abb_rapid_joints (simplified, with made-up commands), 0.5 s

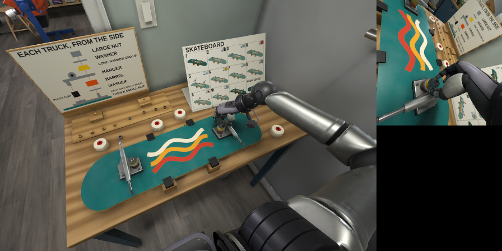R joints 147 96 30 108 -78 -56 -31, 435 -325 123, -2 -1 -100, 77 64 -2, 15, tips 12 20 104, 13 59 105, 5 36 62, -8 34 56. Torso joints 789. Base. Head -25 52. Camera 118 -35 635, 56 -26 -79, -42 -91 0
MoveAbsJ [146.9,96.1,29.6,107.5,-78.0,-56.3,-31.2], v10, fine, tool0;
g_MoveTo 14.9;
Set_thumb [12.3,20.1,104.4];
Set_index [12.9,58.8,105.4];
Set_middle [5.1,36.3,62.0];
Set_ring [-8.1,33.9,55.6];
Set_torso [789.2];
Set_base [0.0,0.0,0.0];
Set_head [-24.9,51.9];

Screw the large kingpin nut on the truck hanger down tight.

MoveAbsJ [124.8,63.2,31.9,78.7,-32.6,-80.1,-112.9], v300, fine, tool0;
g_MoveTo 14.8;
Set_thumb [12.2,20.2,104.4];
Set_index [12.7,58.8,105.5];
Set_middle [5.1,36.5,62.3];
Set_ring [-8.3,33.3,55.3];
Set_base [0.0,0.1,0.0];
